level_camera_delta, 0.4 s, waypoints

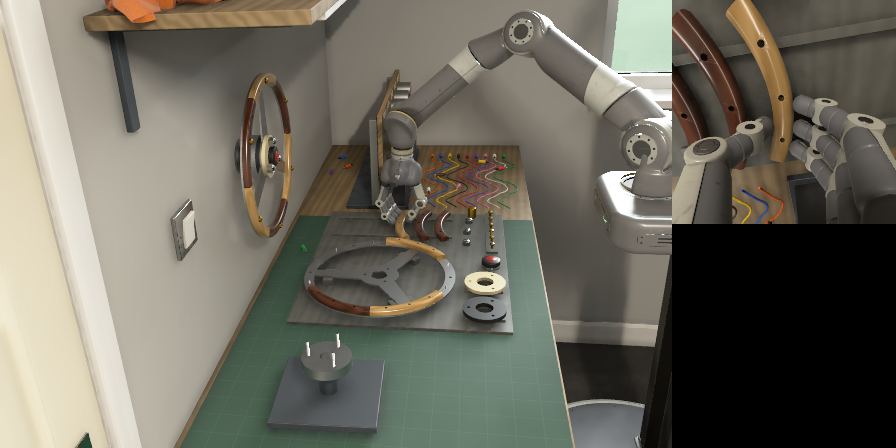R 140 844 1822, -3 100 1, -93 -3 37, 21, tips 0 -23 176, 30 19 178, 0 21 178, -30 19 178. Base. Camera 879, -2 43 90, 100 6 0

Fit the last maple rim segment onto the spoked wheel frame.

R500500500500500500484t500510496i500496498m500496498r500494498
